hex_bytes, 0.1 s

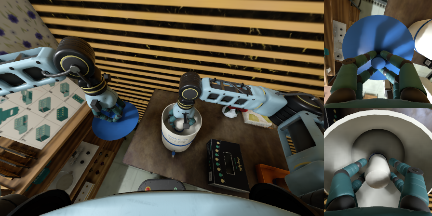R 87 445 257, 0 100 1, -100 0 2, 46, tips 19 -31 131, 19 31 132, -19 32 131, -19 -31 131. L -182 340 226, 0 100 0, 100 0 3, 7, tips 19 13 130, 19 -11 130, -19 -7 130, -19 7 130. Base. Camera 641, 0 79 61, 100 0 0

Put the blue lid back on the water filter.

8047F78097EC7F653795D800800800800800800800800800800800800800800800800800800FFF800800800800800800800800800800800800800800800
